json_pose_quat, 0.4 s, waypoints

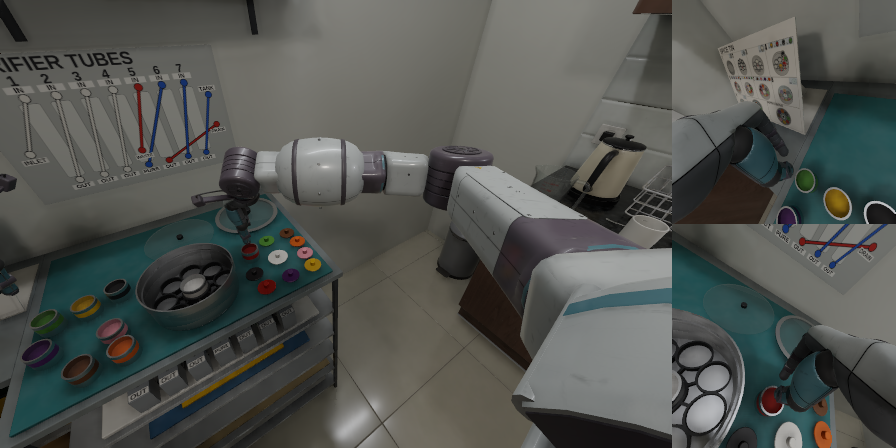R 801 -218 930, -11 2 -99, 98 -18 -11, 4, tips 21 41 153, 24 76 155, 8 54 93. L 880 251 999, -7 -8 -99, -65 -75 11, 3, tips 21 -41 153, 24 -75 155, 9 -55 93. Base. Camera 196 -55 1422, 60 -50 -62, -64 -77 0
{"right": {"position": [0.801, -0.218, 0.930], "rotation": [0.043, -0.769, -0.637, 0.033], "gripper": 0.004, "thumb": [0.021, 0.041, 0.153], "index": [0.024, 0.076, 0.155], "middle": [0.008, 0.054, 0.093]}, "left": {"position": [0.880, 0.251, 0.999], "rotation": [0.053, 0.935, -0.350, -0.020], "gripper": 0.003, "thumb": [0.021, -0.041, 0.153], "index": [0.024, -0.075, 0.155], "middle": [0.009, -0.055, 0.093]}, "base": [0.000, 0.000, 0.000]}

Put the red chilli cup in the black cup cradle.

{"right": {"position": [0.801, -0.215, 0.903], "thumb": [0.021, 0.040, 0.154]}, "left": {"rotation": [0.052, 0.935, -0.350, -0.020]}}
